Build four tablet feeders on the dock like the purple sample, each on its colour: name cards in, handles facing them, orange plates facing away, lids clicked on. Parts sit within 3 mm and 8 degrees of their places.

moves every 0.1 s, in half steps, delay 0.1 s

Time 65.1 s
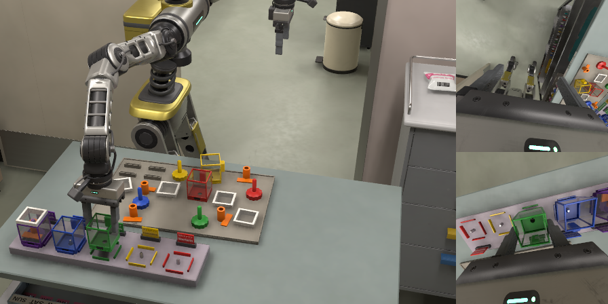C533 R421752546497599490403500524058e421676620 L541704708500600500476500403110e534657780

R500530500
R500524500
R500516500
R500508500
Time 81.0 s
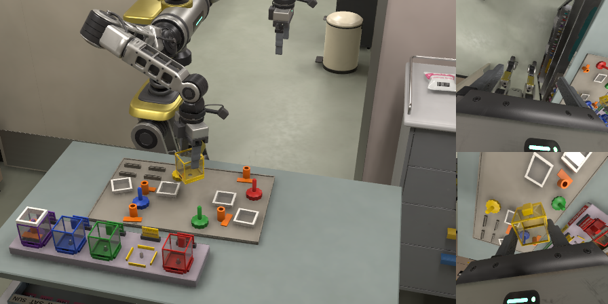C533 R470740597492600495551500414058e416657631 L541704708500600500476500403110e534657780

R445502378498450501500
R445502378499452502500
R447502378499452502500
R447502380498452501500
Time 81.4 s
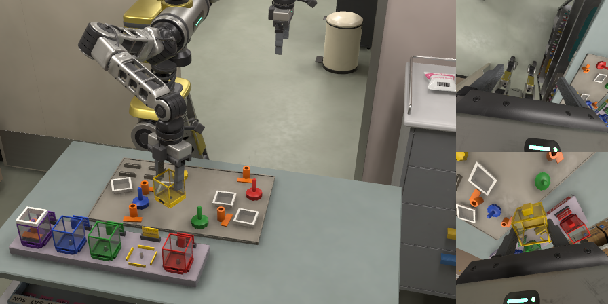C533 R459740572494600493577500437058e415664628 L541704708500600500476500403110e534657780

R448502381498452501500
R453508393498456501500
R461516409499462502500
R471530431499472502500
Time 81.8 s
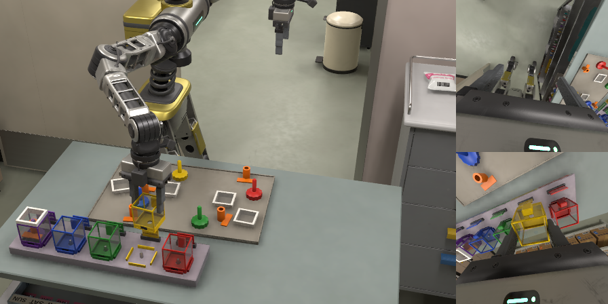C533 R448740548497600491594499465058e420677620 L541704708500600500476500403110e534657780

R479542454499482502500
R489542476
R496532493500498500500
R500516500500500500500
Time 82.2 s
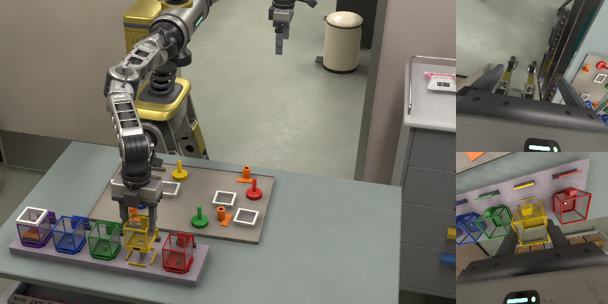C533 R445748540498599490597500476058e429689615 L541704708500600500476500403110e534657780

hold
hold
R500500500
R500502500
R500506500
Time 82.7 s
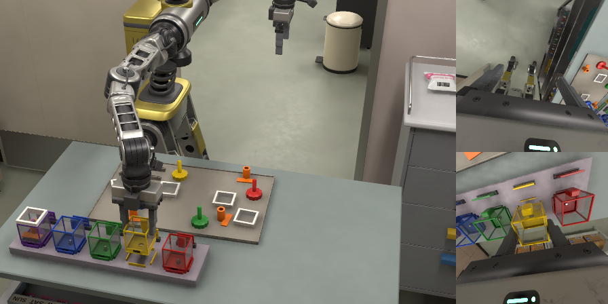C533 R444749540498599490597500476058e429690615 L541704708500600500476500403110e534657780

R500512500
R500522500
R500528500
R500530500
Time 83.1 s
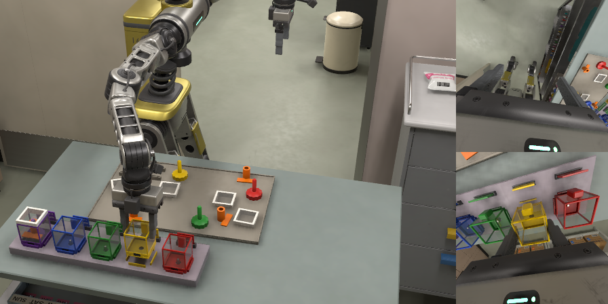C533 R444752540498600490597500476058e430691615 L541704708500600500476500403110e534657780

R500530500
R500524500
R500516500
hold
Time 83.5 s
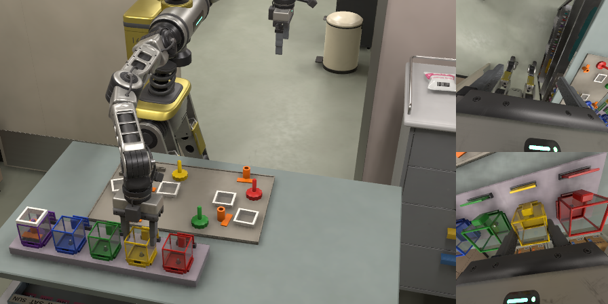C533 R444758540497599490597500476058e431693615 L541704708500600500476500403110e534657780

hold
hold
R500502500502500499511
hold
hold
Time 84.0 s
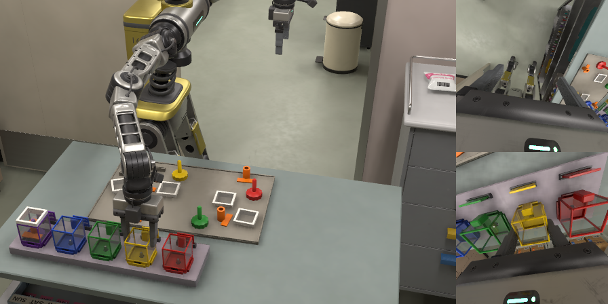C533 R444759540497600491597500476069e431694615 L541704708500600500476500403110e534657780

R500500500
hold
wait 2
R500486500
R500470500
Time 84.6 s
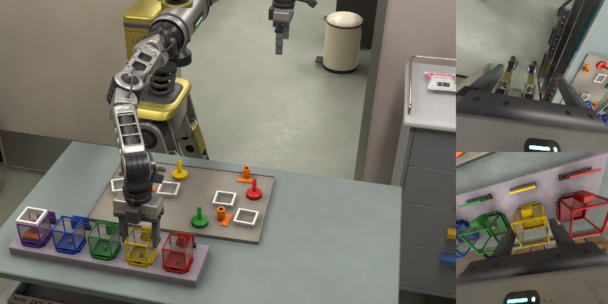C533 R444759540498600491597500476069e431694615 L541704708500600500476500403110e534657780

R500458500
R501454502
R500464515500506500500
R497480534498514501495
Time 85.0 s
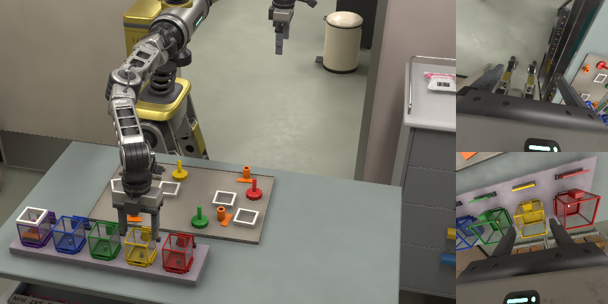C533 R444751540497600491597500476069e430691615 L541704708500600500476500403110e534657780

R490494563500526500500
R487500582500536500495
R486500601500544500500
R486502618502548499495
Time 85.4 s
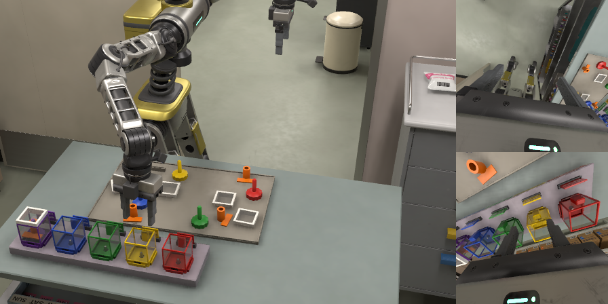C533 R443748552495599490591500459059e420674621 L541704708500600500476500403110e534657780

R485500628501552498500
R484500633500556500495
R484502626500554500500
R489506613502548499495
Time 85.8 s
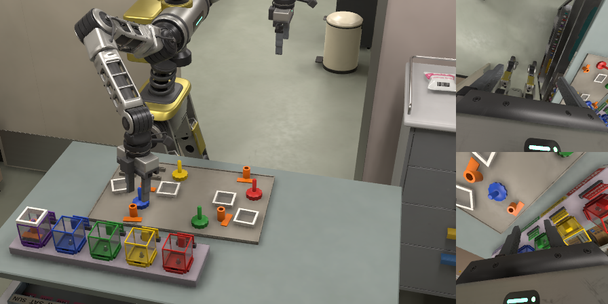C533 R439749578493599492569499428049e412656634 L541704708500600500476500403110e534657780

R492516587502536499500
R494530562502526501495
R495536535502514501500
R499532513500506500495
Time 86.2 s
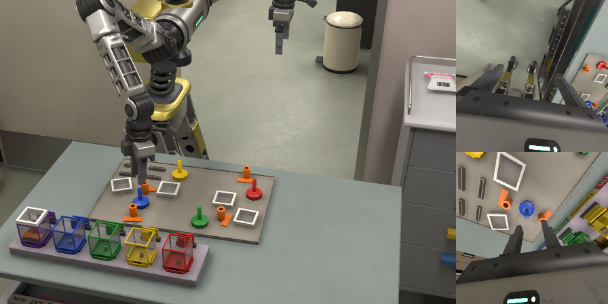C533 R437752597491599495546500411039e413646642 L541704708500600500476500403110e534657780

R501520502
R500508500500500500495
hold
hold
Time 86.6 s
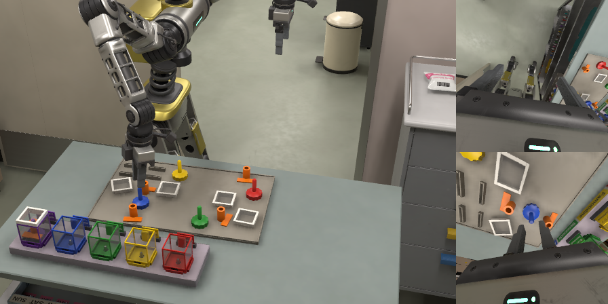C533 R437757599491599495544500410029e415647640 L541704708500600500476500403110e534657780

R500508500
R500518500
R500528500
R500534500
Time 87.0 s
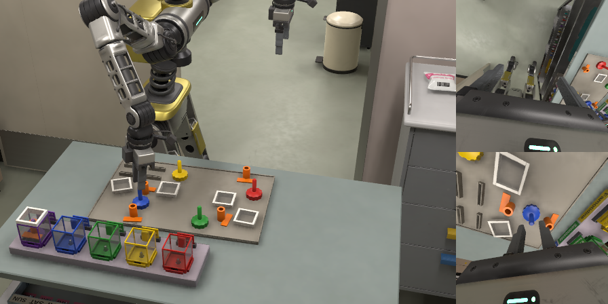C533 R437759599491599495544500410029e415648639 L541704708500600500476500403110e534657780

R500532500
R500522500
R498512501
hold
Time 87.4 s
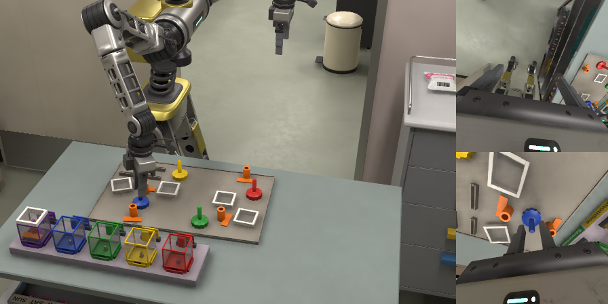C533 R437765599491599495544500410029e417651635 L541704708500600500476500403110e534657780

R500500500
R502498499500500500480
hold
R500500500
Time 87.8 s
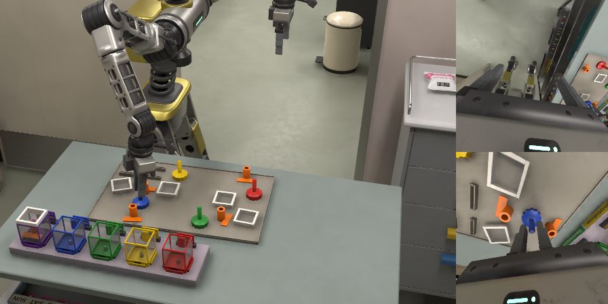C533 R437765599491599495544500410011e417651635 L541704708500600500476500403110e534657780

hold
hold
R500500500500500500497
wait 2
R500486500500500500497
R498468499
R491444488500502500500
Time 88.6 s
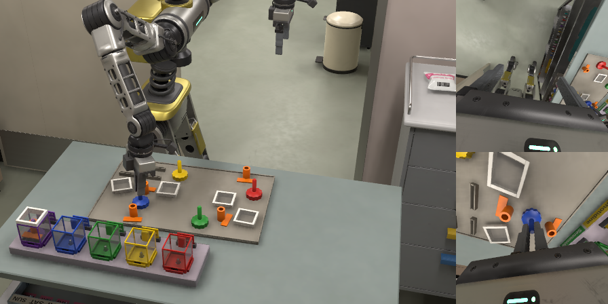C533 R437764599491599495544500410011e417651635 L541704708500600500476500403110e534657780

R481428476
R466416457500504500500
R451412441500506500500
R439422425500508500500
